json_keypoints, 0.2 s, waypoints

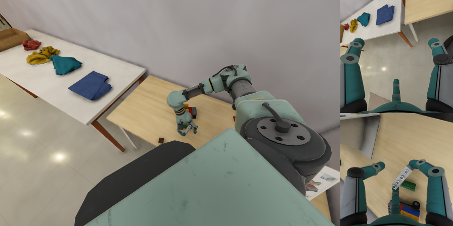R 297 -315 102, -49 -19 -85, 80 30 -53, 64, tips 0 -37 146, 37 19 147, -37 19 147. L 347 465 495, 66 -35 -66, -56 -82 -12, 142, tips 0 82 147, 71 -41 147, -71 -41 147. Base. Head -32 55. Camera 85 -37 756, 49 -31 -82, -53 -85 0
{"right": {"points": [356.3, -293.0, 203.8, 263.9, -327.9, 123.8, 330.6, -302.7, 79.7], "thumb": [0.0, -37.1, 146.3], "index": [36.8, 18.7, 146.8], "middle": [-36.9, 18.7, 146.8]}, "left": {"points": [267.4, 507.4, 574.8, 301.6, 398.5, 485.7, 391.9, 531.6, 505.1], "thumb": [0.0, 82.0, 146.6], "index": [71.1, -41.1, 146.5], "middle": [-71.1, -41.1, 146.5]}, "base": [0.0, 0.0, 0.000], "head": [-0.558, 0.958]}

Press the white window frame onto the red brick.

{"right": {"points": [372.2, -343.2, 220.5, 292.7, -391.6, 137.2, 342.5, -360.5, 100.4], "thumb": [0.0, -37.4, 146.1], "index": [11.8, 14.7, 140.8], "middle": [-12.0, 14.7, 140.8]}, "left": {"points": [267.2, 507.0, 574.9, 301.5, 398.2, 485.7, 391.8, 531.4, 505.3]}, "base": [0.0, 0.1, 0.000]}
